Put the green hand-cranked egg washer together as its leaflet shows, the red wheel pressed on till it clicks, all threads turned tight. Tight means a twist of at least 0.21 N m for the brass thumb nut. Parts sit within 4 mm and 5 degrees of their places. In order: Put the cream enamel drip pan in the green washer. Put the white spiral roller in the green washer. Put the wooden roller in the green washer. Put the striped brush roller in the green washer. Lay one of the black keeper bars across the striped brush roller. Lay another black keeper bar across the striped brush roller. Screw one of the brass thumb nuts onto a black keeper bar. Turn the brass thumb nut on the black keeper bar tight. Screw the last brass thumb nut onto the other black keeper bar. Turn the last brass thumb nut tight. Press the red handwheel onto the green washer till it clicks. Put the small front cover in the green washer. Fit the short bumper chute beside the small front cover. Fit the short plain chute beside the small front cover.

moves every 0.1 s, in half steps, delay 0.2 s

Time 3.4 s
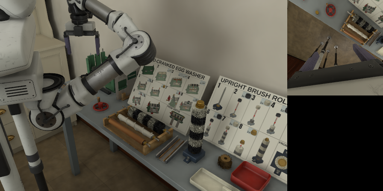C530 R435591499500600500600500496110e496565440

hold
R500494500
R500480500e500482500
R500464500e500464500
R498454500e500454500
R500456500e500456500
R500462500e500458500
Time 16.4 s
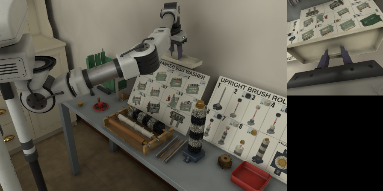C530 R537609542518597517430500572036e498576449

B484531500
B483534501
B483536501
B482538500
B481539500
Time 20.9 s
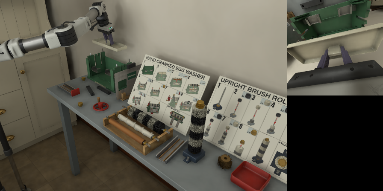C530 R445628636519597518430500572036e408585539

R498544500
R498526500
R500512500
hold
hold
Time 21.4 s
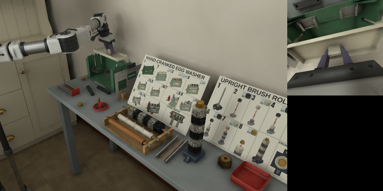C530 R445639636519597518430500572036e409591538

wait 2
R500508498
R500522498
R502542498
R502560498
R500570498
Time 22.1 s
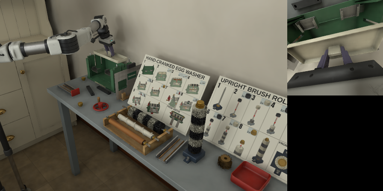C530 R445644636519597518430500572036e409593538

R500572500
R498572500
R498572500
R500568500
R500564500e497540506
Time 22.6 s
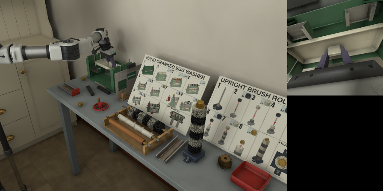C530 R445664636519597518430500572036e409603538

R500550500
R498536500
R500522500
R500514500
R500506500
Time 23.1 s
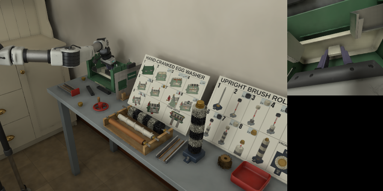C530 R445677636519597518430500572036e409610539

hold
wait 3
R500500500
R500504500
R500508500500500502500
R500508500
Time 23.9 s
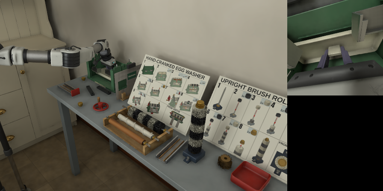C530 R445678636519597518430500572036e409611539

R498508500
R498508498
R500508498
R502508500
R500506500
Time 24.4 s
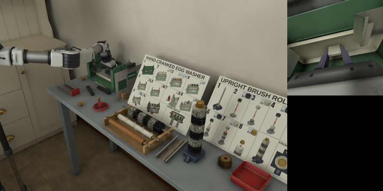C530 R445681636518597518430499572036e408612539

hold
hold
hold
R500502500500500500512
hold
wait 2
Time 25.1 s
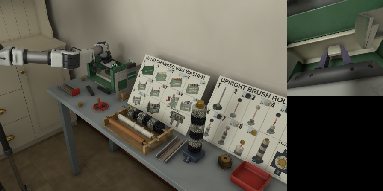C530 R445682636518596519430500571036e408612539

hold
hold
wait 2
R500478500
R500452500
R500422500
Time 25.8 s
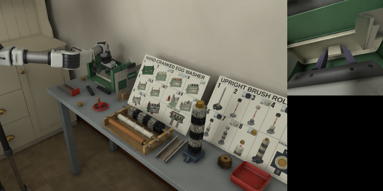C530 R445682636518597518430500572048e408612539

R500402500
R502392500
R500392500500502502500
R500392498502512502500
R503394492505526505500
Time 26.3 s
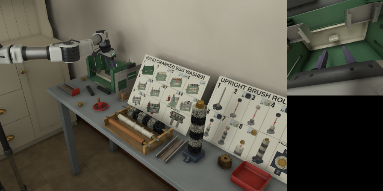C530 R445658636518597518430500572048e410598538

R504400480511544507500e500460482
R508412467515560510500e501468470
R511430453517568510500
R514446445517570510500
R515460439517572510500
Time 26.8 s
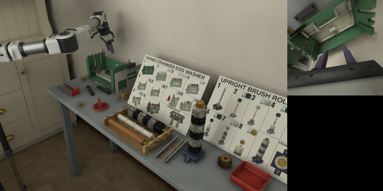C530 R446631631520596520462488592048e410587531

R514472435517572510500
R516480429517570508500
R516486427519570508500
R517492423519570510500
R517498421517570510500e491510437
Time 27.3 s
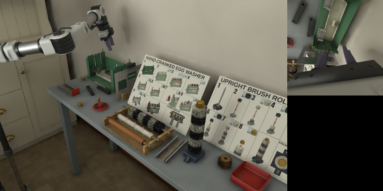C530 R451622611526594521534471589048e409584513

R517502421517572508500
R517506419517572508500
R518508415517570508500
R520512416517570508500
R520516416519570508500
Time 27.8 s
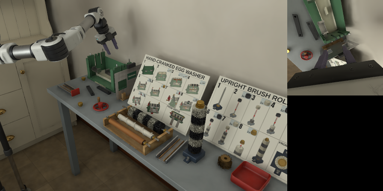C530 R455622591531593518580464549048e405587496

R518518415519570508500
R518520414519570508500
R518522414519570508500
R518526414519570508500e474530449
R518528414521570508500
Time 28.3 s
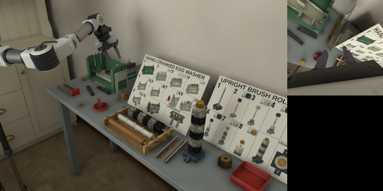C530 R460627568534593513593468483048e399591480

R518530414521570508500
R518530414521570510500
R516532415523570511500
R516534415523568511500
R518536415523568511500
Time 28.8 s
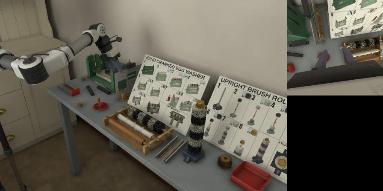C530 R465635545533594509563485424048e391600468

R518536417525568513500
R517540419525566513500
R517540419525566513500
R517542421526568515500e478544485
R517544425526566517500
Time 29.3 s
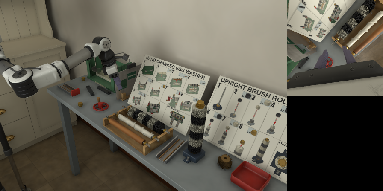C530 R470645522528595511504510401048e383610460

R516548427524566517500
R516548431524564517500
R515550437520556514500
R516550449515544512500
R512540469507524507500
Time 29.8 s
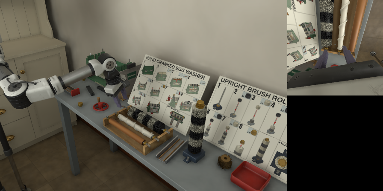C530 R475657502522596519444528422048e379620458

R508526487502508502500
R504512496
R500504500
hold
R500500500
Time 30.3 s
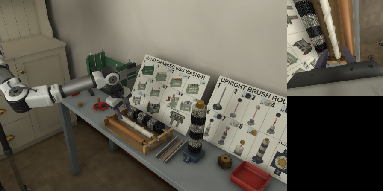C530 R477665496521596520431529433048e379622459

hold
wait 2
R507504493500500500495
R518510486
R529514479
R535518472
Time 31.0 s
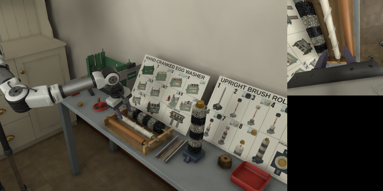C530 R478666495521596520431529433048e380622460

R538522470
R538526470
R532536482500500500500
R525544495
R516542502
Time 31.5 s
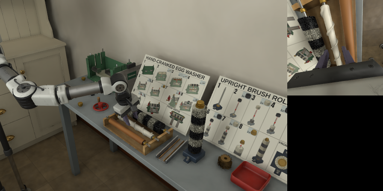C530 R488672488520596521431529433043e386621467

R509534505
R505522505
R502512502
hold
R500502500
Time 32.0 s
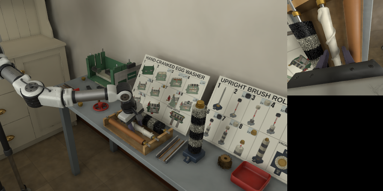C530 R491681489520596521431529433043e389624470

hold
hold
R500500500500500500470
hold
hold
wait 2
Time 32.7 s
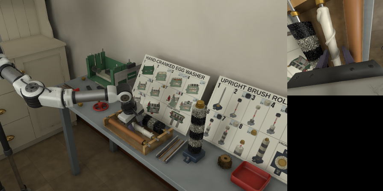C530 R491681489520596521431529433030e389624470

hold
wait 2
R500482500
R498462500
R493432495
R481412492498500498500
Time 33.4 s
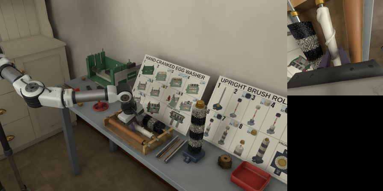C530 R491679489520596521431529433028e388622470

R466406502495502495500
R452412519491502493500
R449422538489502493500e468486464
R451432557489502493500
R455442573489502493500
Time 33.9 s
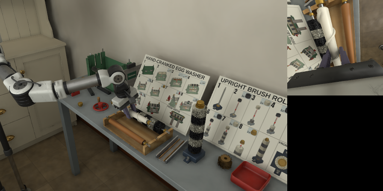C530 R483657491525596515432528433028e380616459

R456450582489500493500
R460454588491500493500
R463458590495500493500
R465464595498500496500
R465468595500500498500
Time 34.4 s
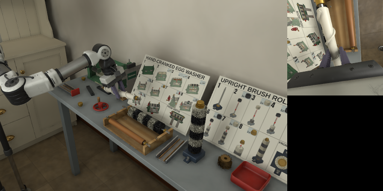C530 R471643511532594504433526431028e381611458

R467470597502500498500
R468472599504500498500
R468476601506498501500
R470480603506498501500
R472482603508498501500
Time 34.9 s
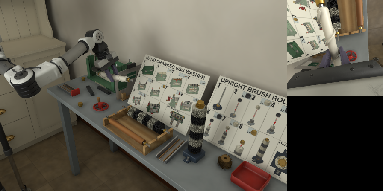C530 R462635537535594506433529431028e389607466

R472484603510498503500
R474486604509498505500
R474488604509498505500
R476492606507498505500e535502566
R478494606507498505500
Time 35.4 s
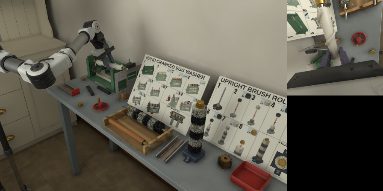C530 R454631566532594513433532433028e400605482

R480496606507498507500
R480498604507498507500
R482504605505498505500
R486508605505498505500
R490512606504498504500
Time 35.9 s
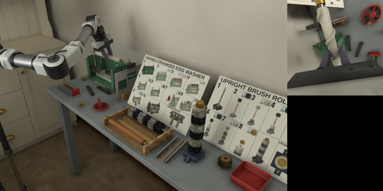C530 R448631594526595519432532434028e408604503

R492518604504498504500
R498526600502500504500
R505532595
R513540582
R518546567500498500500
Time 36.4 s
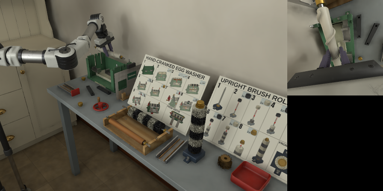C530 R446636623521595521431530434028e410603528

R519538542
R516524522
R509510507
R502502500502500500500
hold
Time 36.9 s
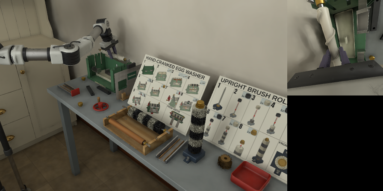C530 R450646636521596521432529433028e409606539

hold
hold
R498498500
R496502500
R496506500
R496508500
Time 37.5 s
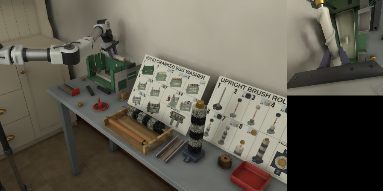C530 R450646636521595521432530433028e409606538

R498508500
R498508500
R500510500
R500510500
R500508500
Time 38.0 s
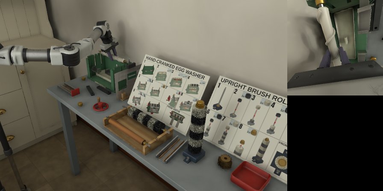C530 R449649636520595521432530433028e409608538

R500508500
R500506500
hold
R498498498
hold
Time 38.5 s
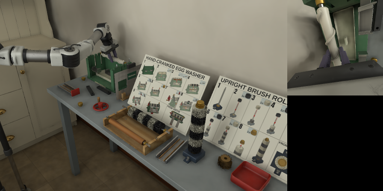C530 R450652636521595521431530434028e409609538

hold
R498510500
R498524500
R498542500
R500552498
R500554498
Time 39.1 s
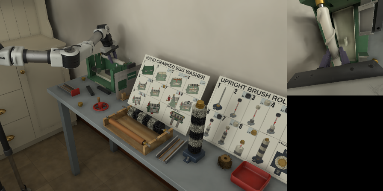C530 R450656636521595521431530434028e409612538

R498548498
R498538500
R498528498
R498518500
R498510500
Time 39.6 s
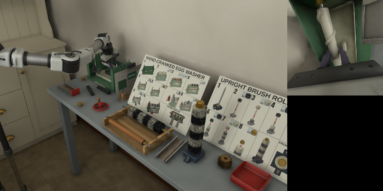C530 R450669636521596521431530434028e408617537

hold
hold
hold
R498498498498500502510
R498498498498500502506
R500498498500500500500
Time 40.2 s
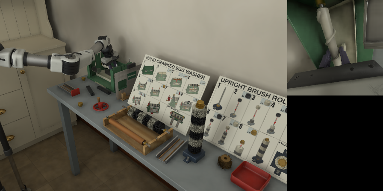C530 R450671636520596521431529434028e407618538

hold
hold
hold
hold
hold
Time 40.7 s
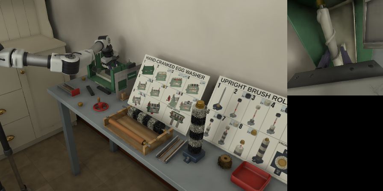C530 R450671636520596521431529434034e407618538

R495480495e502500496
R489456491
R484428486
R478412479
R472412465
R466428450500500500500
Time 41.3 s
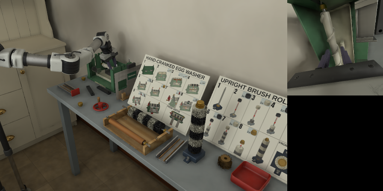C530 R447659633520596521431529434034e409613534

R464450427500500498500
R468472408500500496500
R478486395500500496500
R484494391498500496500
R491500390496500496500
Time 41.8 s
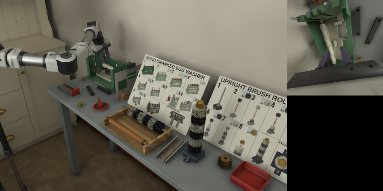C530 R438645615523595522432532434034e409611512

R497504389495502495500
R501508387494502497500
R503510388492502497500
R507512390491502495500
R509512390491502495500
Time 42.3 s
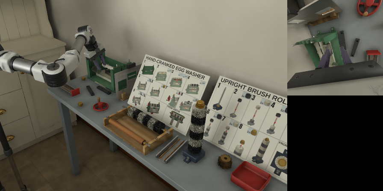C530 R437645585528594518433533434034e401613486

R509512390490502497500e450508424
R511514391490502499500e448510430
R515516391490500499500
R515516391492500499500
R517516391494502499500
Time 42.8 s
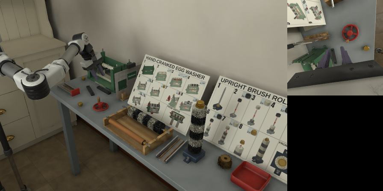C530 R440648555532594510433530432034e387615465

R518518393494502499500
R520520394496500502500
R522520396
R524520396502500502500
R524520398505500505500
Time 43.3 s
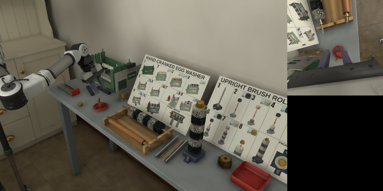C530 R445653526532595506433527431034e370617451

R528522401509500505500
R533524403511498505500
R537526406513498506500
R544526413517498506500
R552526432516498504500
